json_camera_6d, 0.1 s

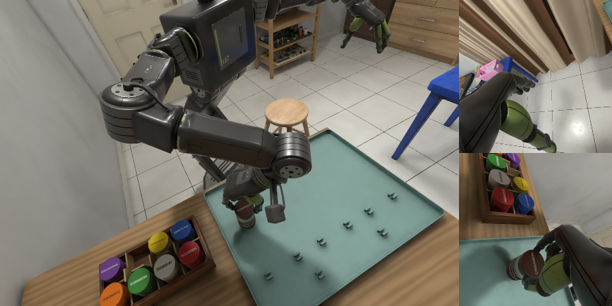R 37 138 531, 16 66 73, -96 -6 27, 29, tips 15 17 124, 15 77 125, 6 45 63, -10 42 56, -22 42 51. L 457 -367 730, 16 67 73, -77 -38 52, 96, tips 15 12 123, 21 -106 124, 4 -106 125, -13 -107 122, -28 -104 102. Base. Camera 570, -17 -67 -73
{"right": {"position": [0.037, 0.138, 0.531], "rotation": [-0.222, 0.746, -0.628, -0.961, -0.059, 0.269], "gripper": 0.029, "thumb": [0.015, 0.017, 0.124], "index": [0.015, 0.077, 0.125], "middle": [0.006, 0.045, 0.063], "ring": [-0.010, 0.042, 0.056], "little": [-0.022, 0.042, 0.051]}, "left": {"position": [0.457, -0.367, 0.730], "rotation": [-0.622, 0.642, -0.448, -0.766, -0.379, 0.519], "gripper": 0.096, "thumb": [0.015, 0.012, 0.123], "index": [0.021, -0.106, 0.124], "middle": [0.004, -0.106, 0.125], "ring": [-0.013, -0.107, 0.122], "little": [-0.028, -0.104, 0.102]}, "base": [0.000, 0.000, 0.000]}

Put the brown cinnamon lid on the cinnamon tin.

{"right": {"position": [0.038, 0.143, 0.534], "rotation": [-0.221, 0.746, -0.628, -0.961, -0.059, 0.269], "gripper": 0.014, "thumb": [0.015, 0.028, 0.122], "index": [0.016, 0.065, 0.123], "middle": [0.006, 0.045, 0.062], "ring": [-0.011, 0.042, 0.057], "little": [-0.022, 0.042, 0.051]}, "left": {"position": [0.457, -0.367, 0.730], "rotation": [-0.622, 0.643, -0.447, -0.766, -0.379, 0.520], "gripper": 0.096, "thumb": [0.015, 0.012, 0.123], "index": [0.021, -0.106, 0.124], "middle": [0.004, -0.106, 0.125], "ring": [-0.013, -0.107, 0.122], "little": [-0.028, -0.104, 0.102]}, "base": [0.000, 0.000, 0.000]}
